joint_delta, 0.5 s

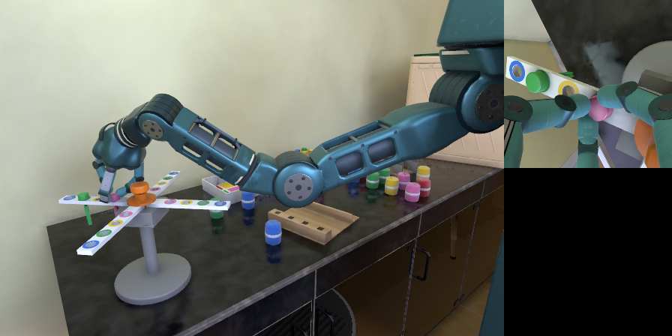R joints -68 61 65 -32 -64 -153, 425 613 216, 39 29 -88, -70 -53 -48, 12, tips 0 -7 146, 16 9 151, -15 9 151. Torso joints 457. Base. Camera -291 598 475, 87 -39 -32, -42 -91 -4

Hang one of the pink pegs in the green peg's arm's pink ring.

R500499500500500500525t500481506i509505501m491505501 B500500500
